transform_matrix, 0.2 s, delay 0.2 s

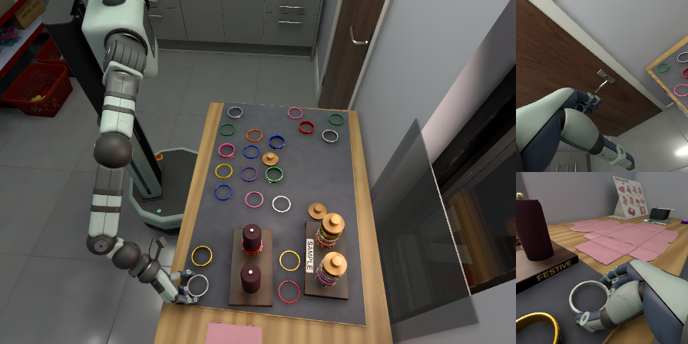R 179 -791 19, 73 8 -68, 12 -99 1, 37, tips 15 4 105, 13 72 105, 5 37 61, -8 34 54. L 499 9 432, 0 0 -100, -100 0 0, 81, tips 13 10 103, 18 -89 104, 3 -89 105, -11 -90 102. Base. Camera 312 -1023 893, 11 55 -83, 98 -18 1
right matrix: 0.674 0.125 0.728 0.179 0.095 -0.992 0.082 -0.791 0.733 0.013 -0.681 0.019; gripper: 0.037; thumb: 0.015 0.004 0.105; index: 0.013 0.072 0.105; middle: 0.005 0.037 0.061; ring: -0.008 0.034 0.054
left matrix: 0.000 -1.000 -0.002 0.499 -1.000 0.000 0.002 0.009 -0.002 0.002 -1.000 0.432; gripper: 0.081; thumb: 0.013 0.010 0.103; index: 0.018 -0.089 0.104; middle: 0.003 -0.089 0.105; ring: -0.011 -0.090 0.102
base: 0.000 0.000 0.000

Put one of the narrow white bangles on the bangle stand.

right matrix: 0.676 0.124 0.727 0.185 0.094 -0.992 0.082 -0.789 0.731 0.012 -0.682 0.052; gripper: 0.020; thumb: 0.013 0.018 0.104; index: 0.013 0.060 0.104; middle: 0.005 0.037 0.057; ring: -0.008 0.034 0.051
left matrix: 0.000 -1.000 0.000 0.499 -1.000 0.000 0.002 0.008 -0.002 0.000 -1.000 0.432
